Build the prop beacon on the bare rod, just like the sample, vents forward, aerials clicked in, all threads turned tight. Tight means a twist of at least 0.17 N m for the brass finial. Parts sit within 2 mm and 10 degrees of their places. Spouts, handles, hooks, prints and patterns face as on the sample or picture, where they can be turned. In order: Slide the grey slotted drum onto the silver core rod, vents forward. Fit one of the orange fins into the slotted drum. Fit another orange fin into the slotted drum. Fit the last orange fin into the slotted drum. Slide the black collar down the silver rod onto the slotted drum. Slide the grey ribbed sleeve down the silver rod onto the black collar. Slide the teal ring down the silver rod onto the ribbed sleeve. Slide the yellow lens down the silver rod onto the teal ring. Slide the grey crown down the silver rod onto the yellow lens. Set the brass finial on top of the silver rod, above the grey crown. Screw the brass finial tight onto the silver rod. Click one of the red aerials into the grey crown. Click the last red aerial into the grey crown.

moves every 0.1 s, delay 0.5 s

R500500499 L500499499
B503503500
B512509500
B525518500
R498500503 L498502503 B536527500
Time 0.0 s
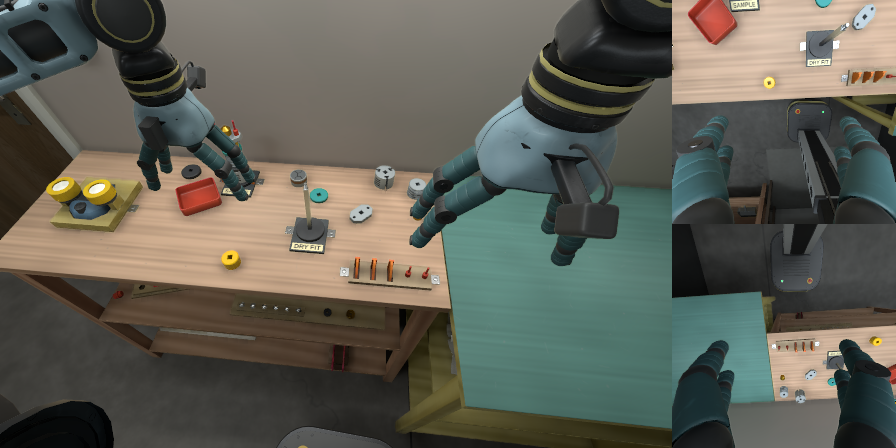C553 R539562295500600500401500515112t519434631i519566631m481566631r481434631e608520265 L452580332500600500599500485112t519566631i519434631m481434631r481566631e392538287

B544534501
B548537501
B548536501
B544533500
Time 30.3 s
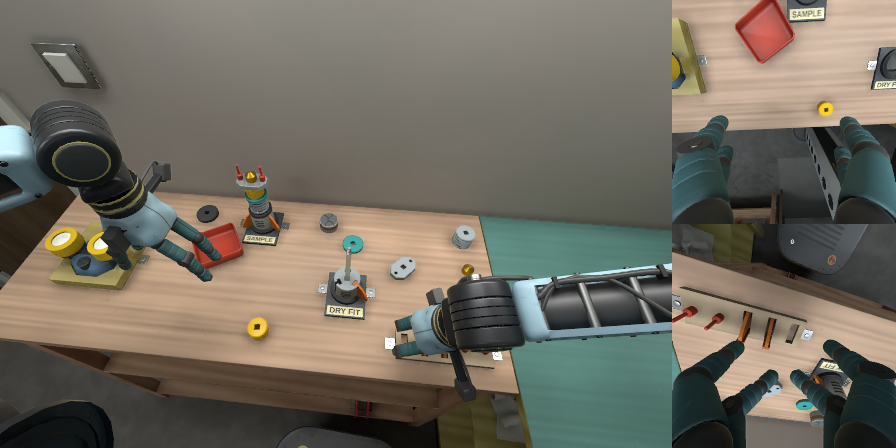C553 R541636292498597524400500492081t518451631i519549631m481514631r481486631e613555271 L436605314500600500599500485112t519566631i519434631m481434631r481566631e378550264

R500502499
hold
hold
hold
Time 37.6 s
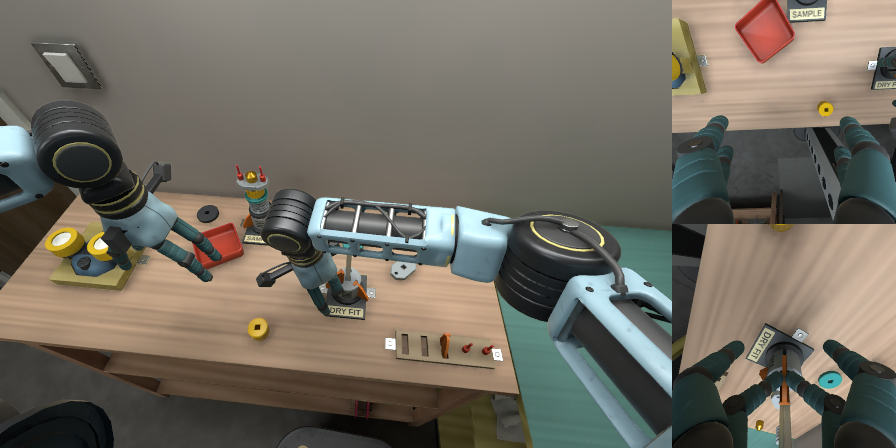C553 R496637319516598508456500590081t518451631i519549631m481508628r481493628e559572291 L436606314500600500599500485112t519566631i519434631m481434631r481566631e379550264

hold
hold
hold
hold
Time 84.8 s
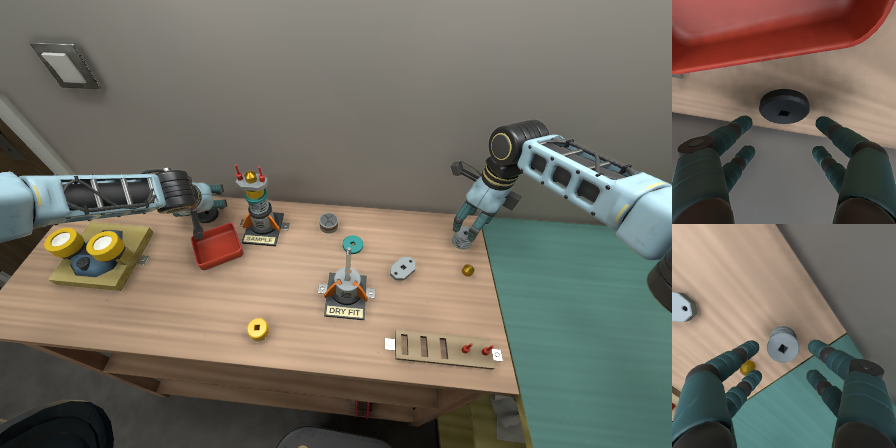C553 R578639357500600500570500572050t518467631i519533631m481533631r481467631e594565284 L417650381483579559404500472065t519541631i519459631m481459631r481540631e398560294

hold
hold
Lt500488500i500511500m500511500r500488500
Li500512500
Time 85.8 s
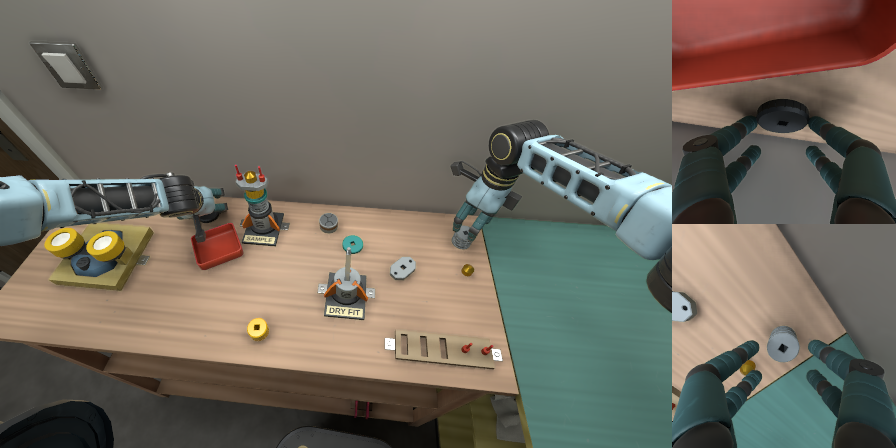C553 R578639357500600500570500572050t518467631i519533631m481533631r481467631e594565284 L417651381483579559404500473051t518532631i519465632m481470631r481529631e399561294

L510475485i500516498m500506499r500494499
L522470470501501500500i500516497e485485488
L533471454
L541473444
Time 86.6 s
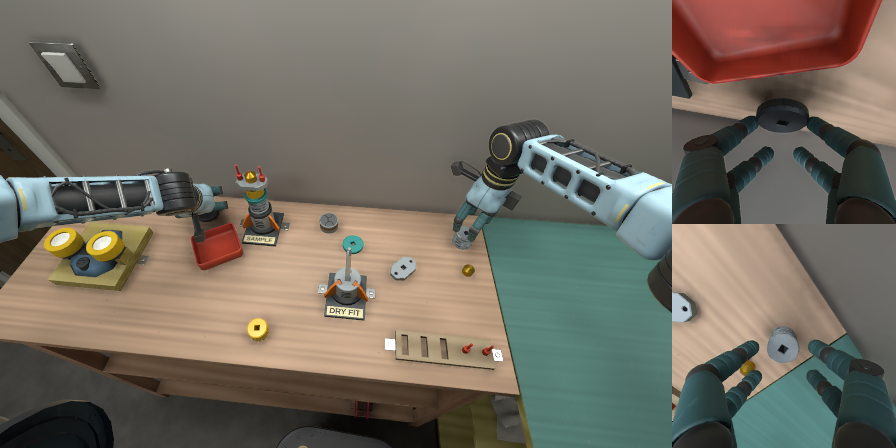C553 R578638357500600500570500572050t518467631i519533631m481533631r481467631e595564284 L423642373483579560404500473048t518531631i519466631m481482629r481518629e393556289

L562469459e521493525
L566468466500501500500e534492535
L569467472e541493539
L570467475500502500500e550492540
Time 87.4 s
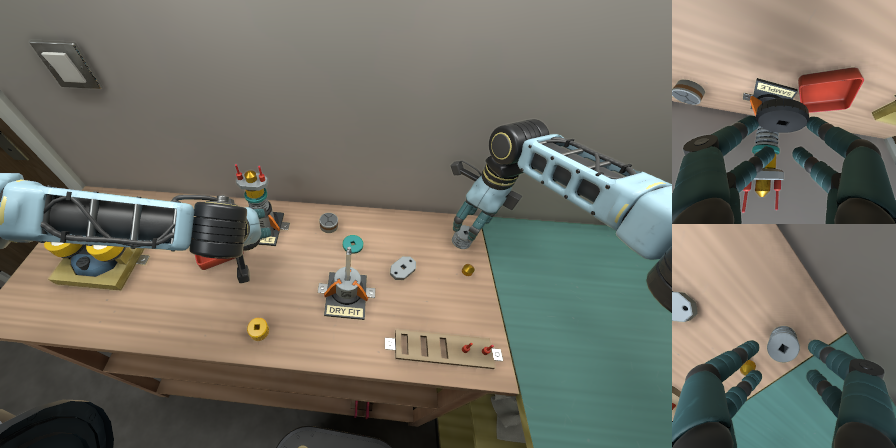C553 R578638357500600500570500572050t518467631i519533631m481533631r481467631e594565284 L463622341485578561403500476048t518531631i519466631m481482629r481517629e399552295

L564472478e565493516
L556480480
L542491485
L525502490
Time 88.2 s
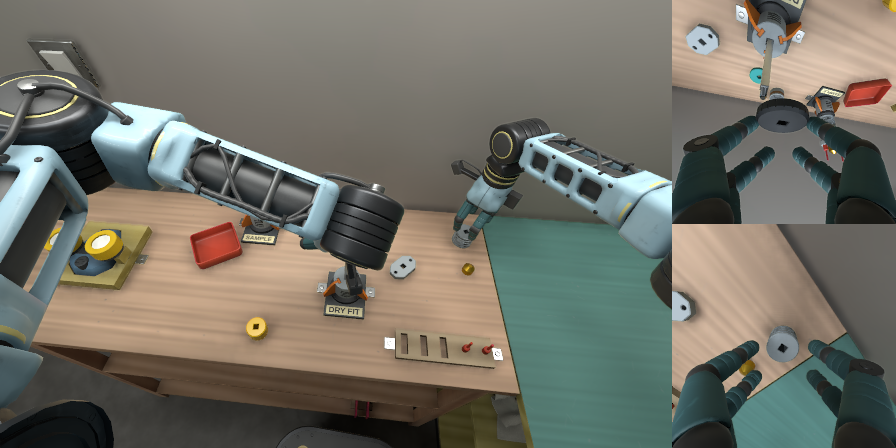C553 R578637357500600500570500572050t518467631i519533631m481533631r481467631e594564284 L504603328486578561402499478048t518531631i519466631m481482629r481517629e438546312

hold
hold
hold
hold
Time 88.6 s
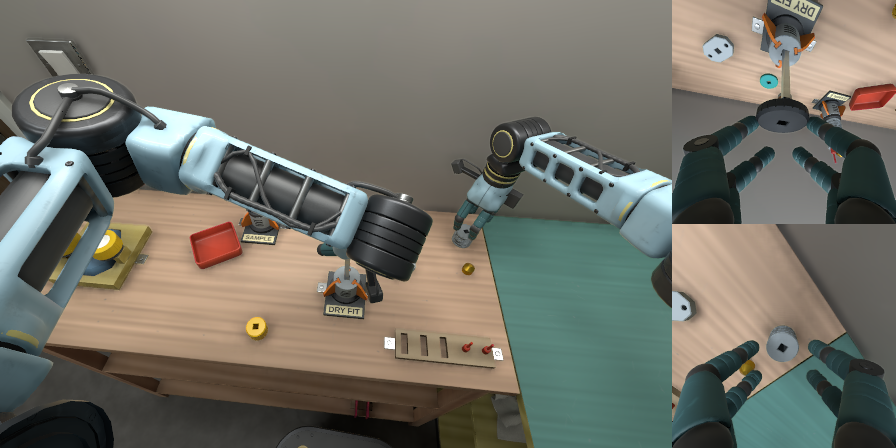C553 R578637357500600500570500572050t518467631i519533631m481533631r481467631e594564284 L507606327486578561402500478048t518531631i519466631m481482629r481517629e442548312

hold
hold
L498499499
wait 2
L498500499
hold
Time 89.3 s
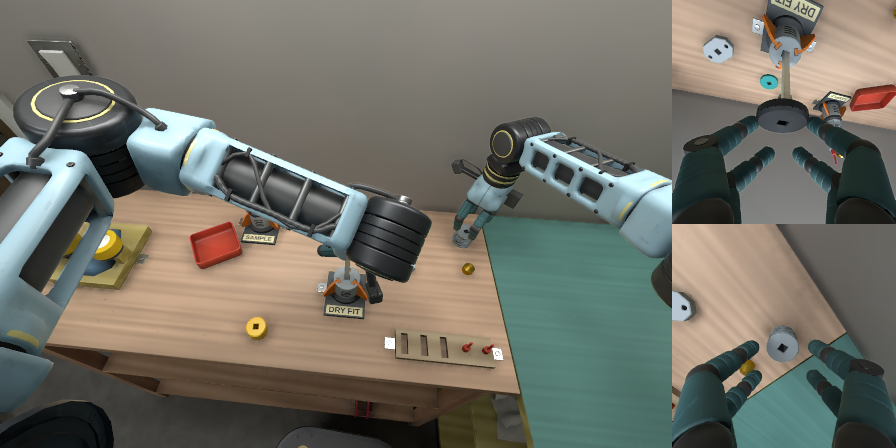C553 R578637357500600500570500572050t518467631i519533631m481533631r481467631e594564284 L507606327486578561402500478048t518531631i519466631m481482629r481517629e442548312

hold
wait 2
L499500500499500500500
L499501500498500499500
L498502501497500499500
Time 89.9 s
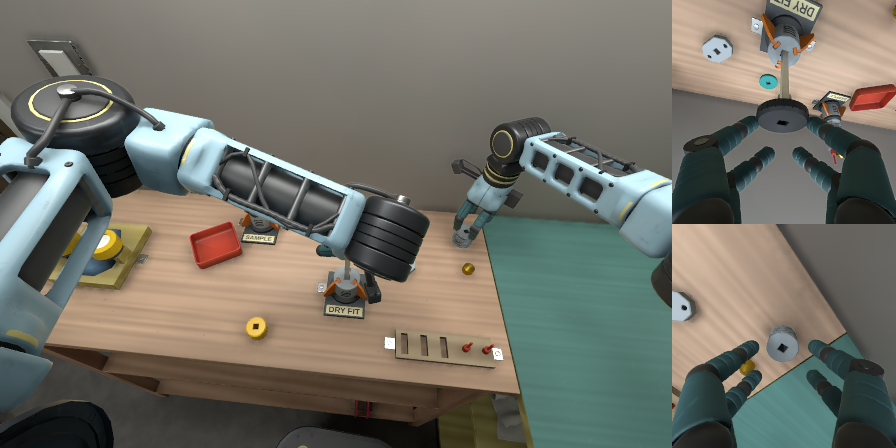C553 R578637357500600500570500572050t518467631i519533631m481533631r481467631e594564284 L506606327486578561402500478048t518531631i519466631m481482629r481517629e441548312

L498503500
L498504500498499500500
L499505499
L499506499
L499507499500499500500
L499507499
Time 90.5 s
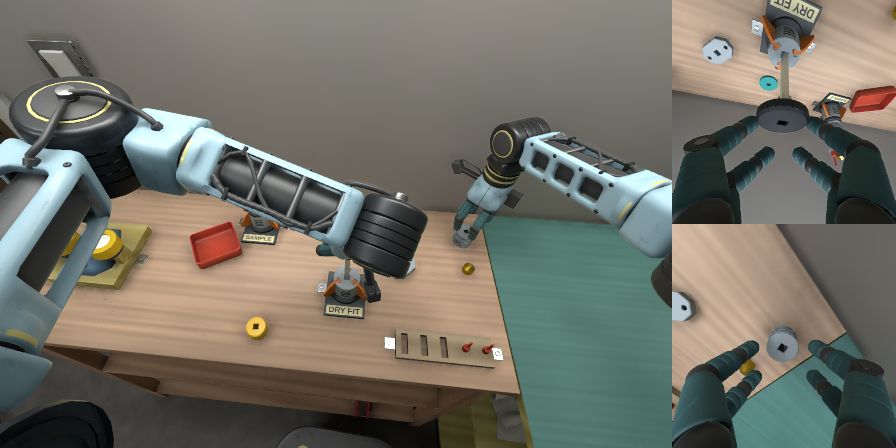C553 R578637357500600500570500572050t518467631i519533631m481533631r481467631e594564284 L506607327487580559402500478048t518531631i519466631m481482629r481517629e440549312

L499506499
L500506499
L500506499
L499506499
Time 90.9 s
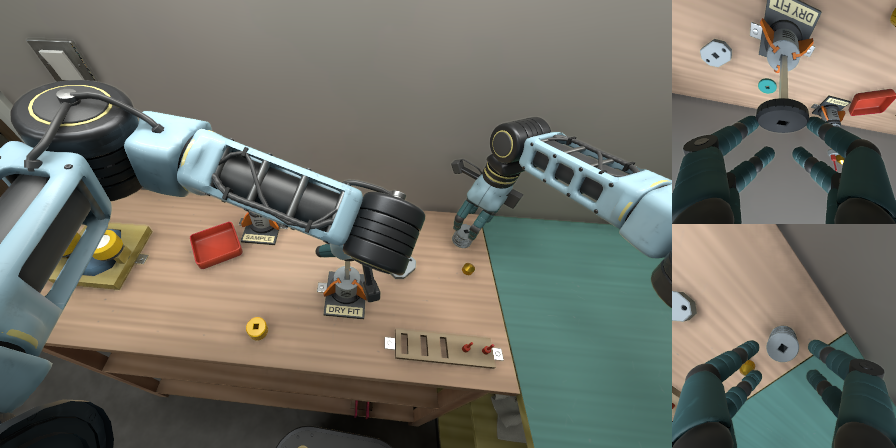C553 R578637357500600500570500572050t518467631i519533631m481533631r481467631e594564284 L506609328486580558403500477048t518531631i519466631m481482629r481517629e440550312

L499504499
L499503499
hold
hold
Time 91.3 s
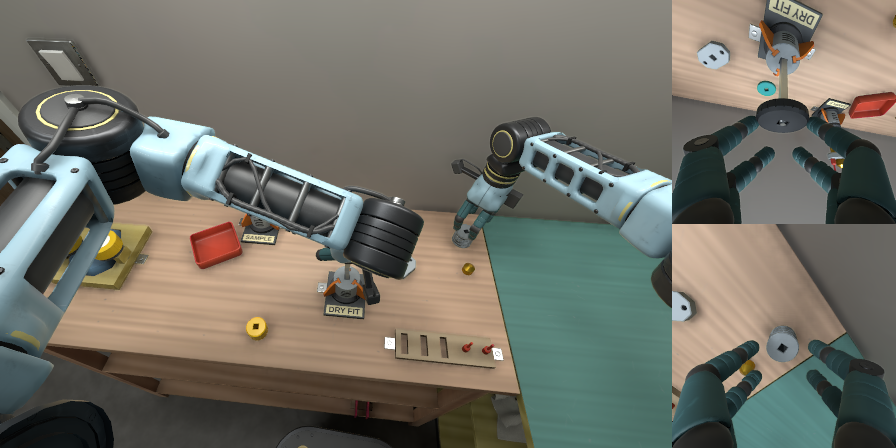C553 R578637357500600500570500572050t518467631i519533631m481533631r481467631e594564284 L506611328486580558403500477048t518531631i519466631m481482629r481517629e441551312

hold
L499511499
L500523499e503508500
L500536499
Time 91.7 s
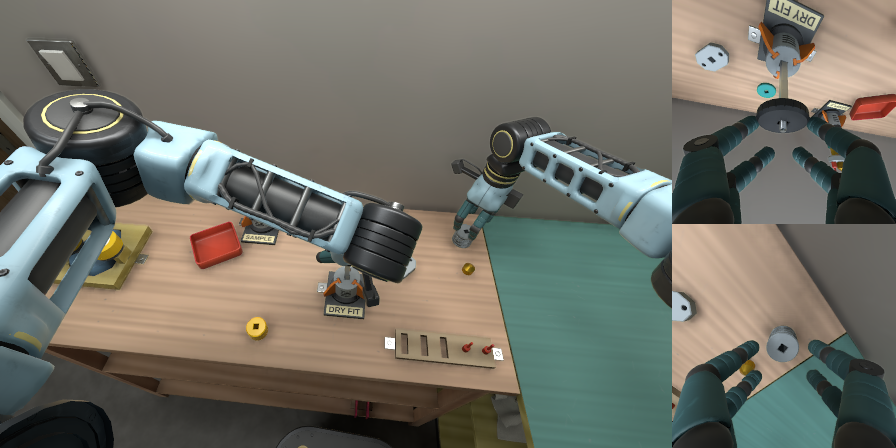C553 R578637357500600500570500572050t518467631i519533631m481533631r481467631e594564284 L506612328486580558403500477048t518531631i519466631m481482629r481517629e441552312

L500542498
L499543498
L499540498
L499530499
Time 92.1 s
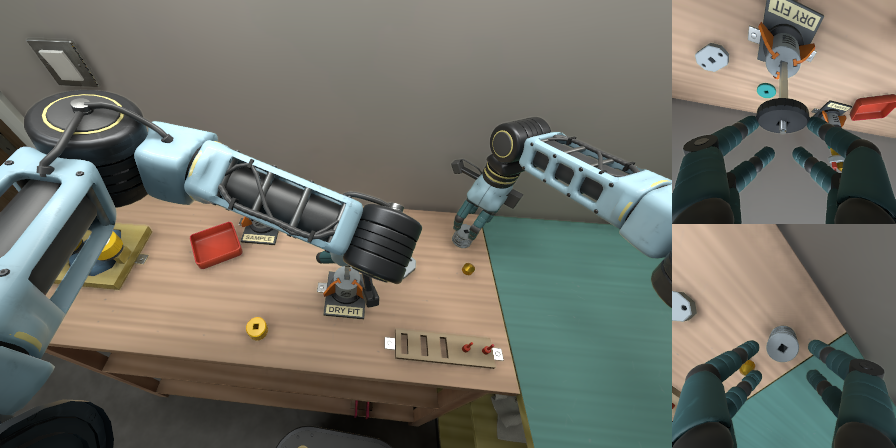C553 R578637357500600500570500572050t518467631i519533631m481533631r481467631e594564284 L506614328486580558403500477048t518531631i519466631m481482629r481517629e441553312

L500520499
L499510498
hold
hold
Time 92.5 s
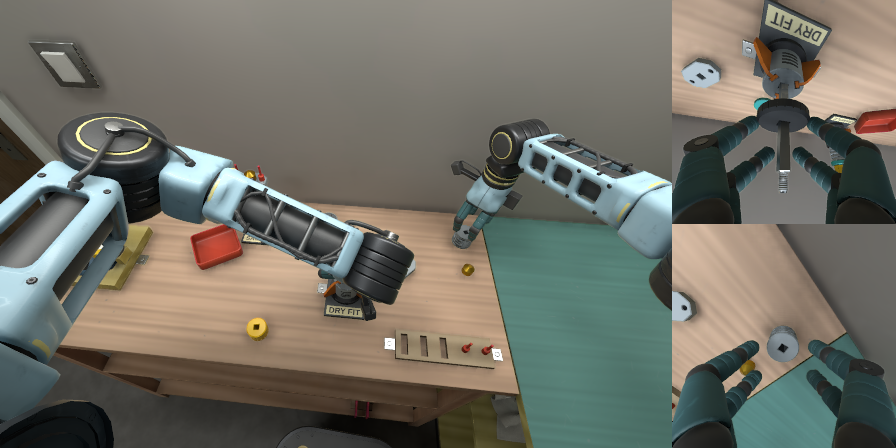C553 R578638357500600500570500572050t518467631i519533631m481533631r481467631e594564284 L506629328486580558403499477048t518531631i519467631m481482629r481517629e444561312

hold
hold
Lt500495500i500508499
Lt501500500i500501500
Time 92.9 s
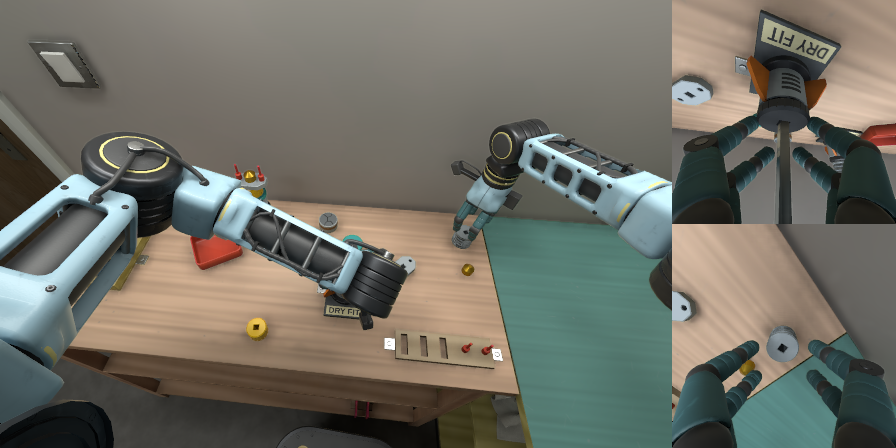C553 R578638357500600500570500572050t518467631i519533631m481533631r481467631e594564284 L506636328486580558403500477048t518531631i519467631m481482629r481517629e444563311

L500499499t500502500i500498500m500498500r500502500
Lt500504500i500496500m500495500r500505500
Lt500510500i500490500m500482502r500518502
Lt500511500i500490500m500481502r500520502
Lt500505500i500496500m500484502r500517502
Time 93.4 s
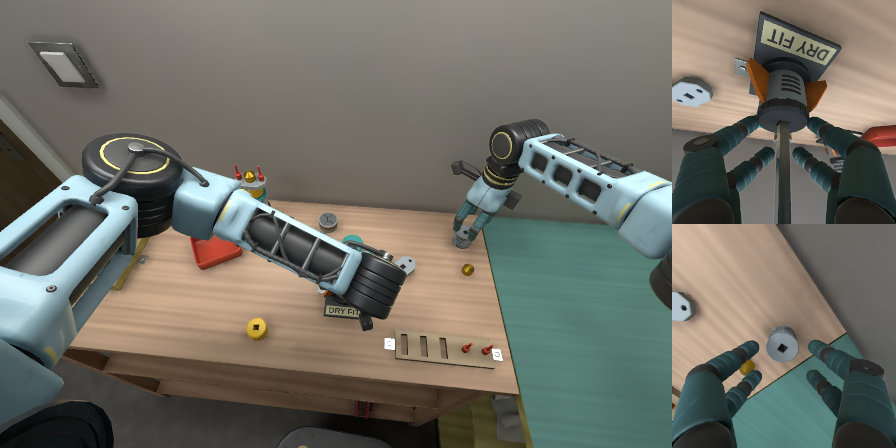C553 R578638357500600500570500572050t518467631i519533631m481533631r481467631e594564284 L506636327486580558403500477051t519532631i519465631m481482629r481517629e444563311

Li500501500
Lm500495500r500505500
Lt500499500
hold
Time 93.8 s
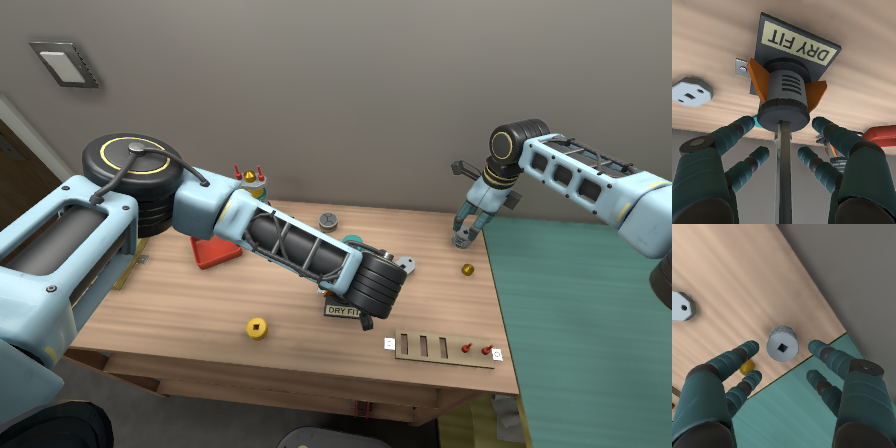C553 R578638357500600500570500572050t518467631i519533631m481533631r481467631e594564284 L506636328486580558403500477067t518541631i519458631m481469631r481531631e444563311

hold
R498507499 L501496490
R498515499 L503491479
R498522498 L504486465499500499500e509496500
R499524498 L500484456498500499500
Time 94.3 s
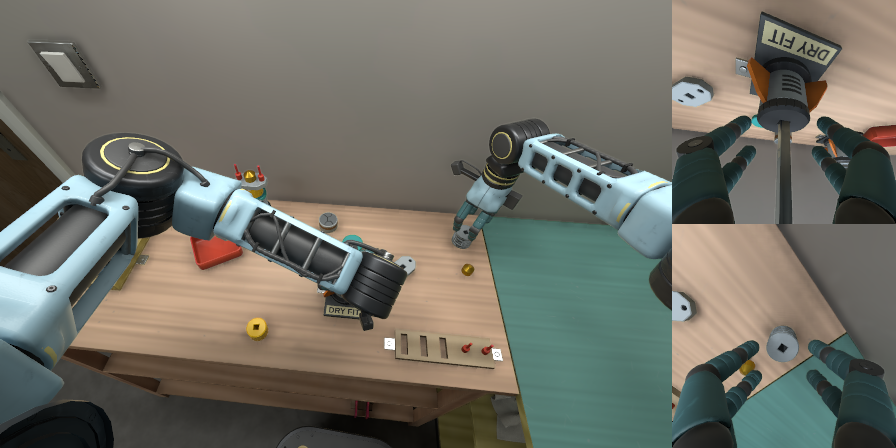C553 R578638357500600500570500572050t518467631i519533631m481533631r481467631e594564284 L506636328486580558403500477067t518541631i519458631m481459631r481541631e444563311

R499521498 L483487458493499498500
R499516498 L463492467489499498500
R498509499 L445497481484499497500
L436501493482499496500
R498501499 L436504507480498495500
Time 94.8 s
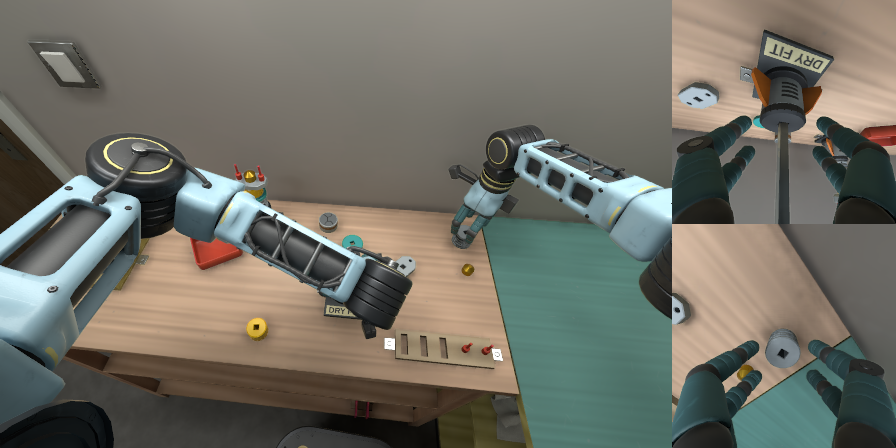C553 R577645357500600500570501572050t518467631i519533631m481533631r481467631e591567285 L507633318487581557403500477067t518541631i519458631m481459631r481541631e447563311

L439506520480498495500
L446508534480498495500e434485468
L452509545481498495500
L456509551482498495500
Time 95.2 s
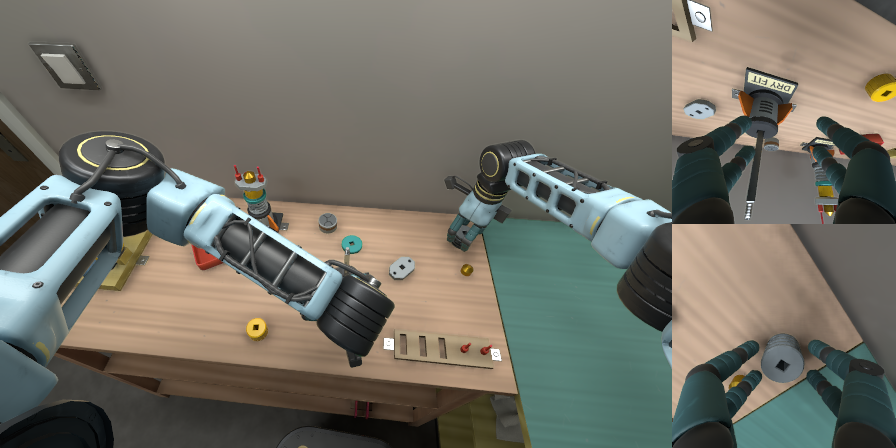C553 R577650357500600500570500572050t518467631i519533631m481533631r481467631e589570285 L493631310490589544403500476067t518541631i519458631m481459631r481541631e429562310

L459510551483498495500
L465513544486499496500
L473518534489499497500
L483520520493500498500
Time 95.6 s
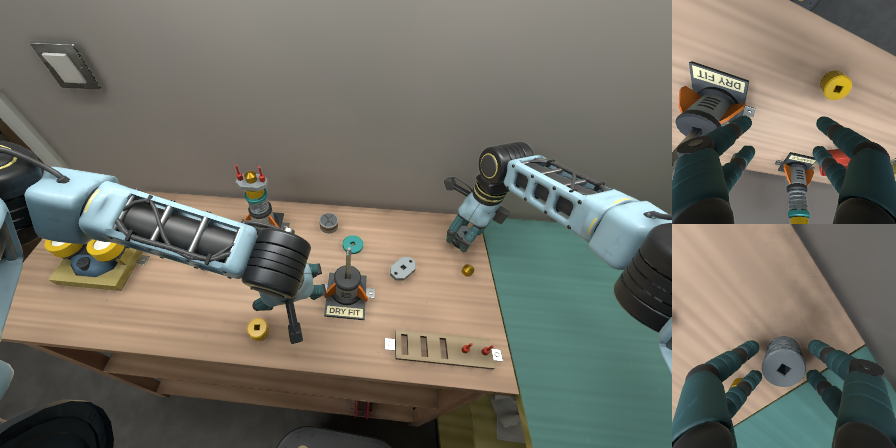C553 R578650357500600500570500572050t518467631i519533631m481533631r481467631e589570285 L474634319494598521403500474067t518541631i519459631m481459631r481541631e405557300

L492518510
L498512503
hold
L500501499
